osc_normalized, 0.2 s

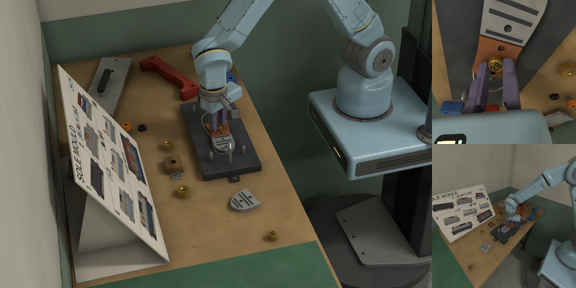R 511 122 49, 1 0 -100, 87 49 1, 18. Base. Camera 808 1521 1106, -16 -77 -62, -97 24 -4

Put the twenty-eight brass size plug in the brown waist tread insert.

[0.001, -0.001, -0.011, 0.000, 0.000, 0.000, 1.00, 0.000, 0.000, 0.000]
